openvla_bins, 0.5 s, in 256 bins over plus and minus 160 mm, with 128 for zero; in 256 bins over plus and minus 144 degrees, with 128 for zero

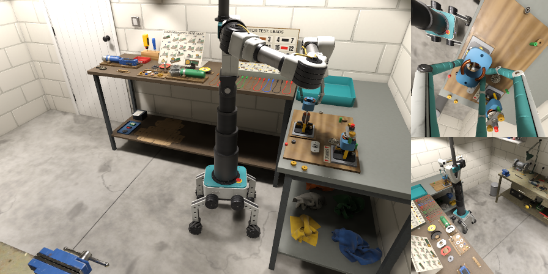R 556 -179 1402, 2 84 55, 93 18 -31, 43, tips 0 -49 199, 9 15 196, -9 15 196. Base. Camera 1658, -2 -84 -54

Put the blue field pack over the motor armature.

128 145 139 128 128 128 41 128 128 128 128 128 128 127 129 129 128 128 128
